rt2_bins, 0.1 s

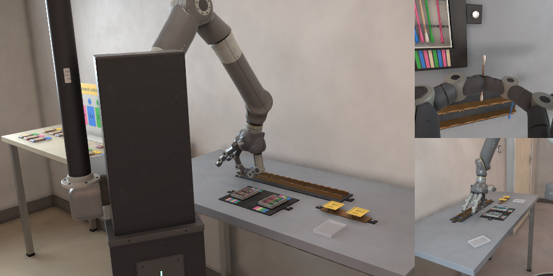R 349 -408 49, 25 12 -96, 85 46 28, 0, tips 0 -11 157, 30 104 172, 0 6 159, -30 111 168. Base. Camera -1118 135 580, 93 -26 -24, -28 -96 -5

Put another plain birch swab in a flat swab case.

0 115 137 127 129 128 128 255 128 128 128 128 128 128 128 128 128 128 129 127 128 128 128
